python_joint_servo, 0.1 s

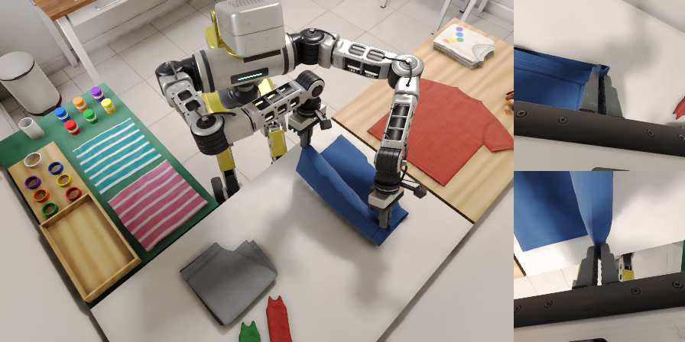R joints 102 -8 -84 97 -86 96 -100, 309 114 202, 16 -2 -99, 42 -90 9, 7. L joints 97 46 -104 86 76 -59 74, 603 252 123, 48 -3 -88, 41 -88 25, 5. Torso joints 334. Base. Camera 862 -186 1061, -50 13 -86, 30 95 -3
right.servo_j([1.778, -0.131, -1.467, 1.700, -1.505, 1.681, -1.748])
right.gripper.move(0.007)
left.servo_j([1.690, 0.803, -1.819, 1.504, 1.333, -1.022, 1.294])
left.gripper.move(0.005)
torso.move(0.334)
base.move(0.000, 0.000, 0.000)

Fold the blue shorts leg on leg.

right.servo_j([1.778, -0.122, -1.467, 1.707, -1.504, 1.682, -1.741])
left.servo_j([1.687, 0.790, -1.816, 1.495, 1.334, -1.022, 1.290])
left.gripper.move(0.007)
base.move(0.000, 0.000, 0.013)
